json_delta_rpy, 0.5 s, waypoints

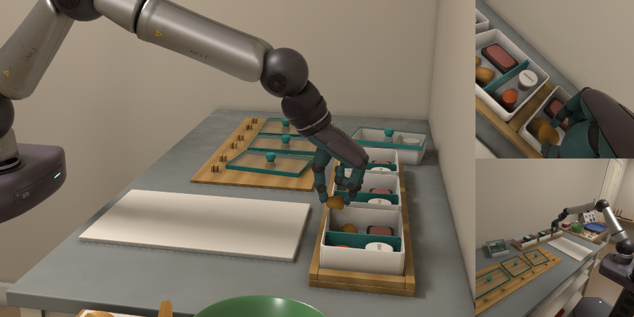R 732 -22 943, -10 6 -99, 97 21 -9, 12, tips 15 28 124, 15 65 125, 6 44 67, -10 42 60, -22 41 55. Base. Camera 792 -1044 1322, -21 93 -30, 98 22 0

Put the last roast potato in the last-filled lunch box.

{"arm": {"position": {"x": 17.4, "y": -22.3, "z": -0.5}, "rotation": {"roll": -0.1, "pitch": 0.1, "yaw": 24.4}, "grip": 0.00, "thumb": {"thumb_x": 0.2, "thumb_y": 4.2, "thumb_z": -0.6}, "index": {"index_x": 1.3, "index_y": -4.8, "index_z": -1.0}, "middle": {"middle_x": -0.1, "middle_y": 0.0, "middle_z": 0.0}, "ring": {"ring_x": -0.2, "ring_y": 0.2, "ring_z": -0.2}, "little": {"little_x": 0.4, "little_y": -0.1, "little_z": -0.1}}, "base": {"forward": 0.0, "left": 0.6, "turn_left": 0.0}}
